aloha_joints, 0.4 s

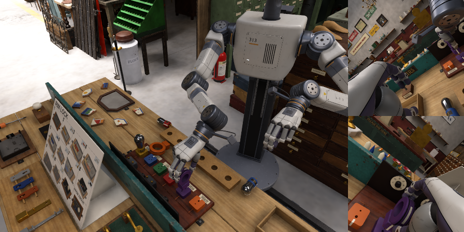R joints 65 2 -52 56 -1 -73 63, 793 -68 118, 32 -11 -94, 89 -32 34, 53, tips 15 13 124, 24 81 125, 6 81 125, -10 43 56, -22 42 51. L joints 48 48 -46 123 22 -66 47, 599 170 192, 50 -5 -87, -84 22 -49, 45, tips 15 -17 124, 24 -77 126, 7 -77 125, -10 -40 66, -22 -39 59. Torso joints 705. Base. Camera 1260 206 794, -67 -42 -61, -49 87 -6
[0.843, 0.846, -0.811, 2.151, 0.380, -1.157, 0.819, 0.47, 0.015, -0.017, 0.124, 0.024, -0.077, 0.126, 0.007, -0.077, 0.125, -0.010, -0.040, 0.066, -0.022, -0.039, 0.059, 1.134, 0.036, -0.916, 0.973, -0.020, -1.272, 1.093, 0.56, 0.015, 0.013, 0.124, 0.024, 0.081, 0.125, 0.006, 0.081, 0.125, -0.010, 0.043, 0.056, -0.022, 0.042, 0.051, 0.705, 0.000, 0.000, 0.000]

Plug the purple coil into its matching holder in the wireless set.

[0.842, 0.847, -0.811, 2.151, 0.381, -1.156, 0.819, 0.47, 0.015, -0.017, 0.124, 0.024, -0.077, 0.126, 0.006, -0.077, 0.125, -0.010, -0.040, 0.066, -0.022, -0.039, 0.059, 1.136, 0.029, -0.917, 0.956, -0.020, -1.277, 1.091, 0.40, 0.016, 0.028, 0.122, 0.023, 0.073, 0.125, 0.006, 0.074, 0.124, -0.010, 0.043, 0.056, -0.021, 0.042, 0.051, 0.705, 0.000, 0.000, 0.000]
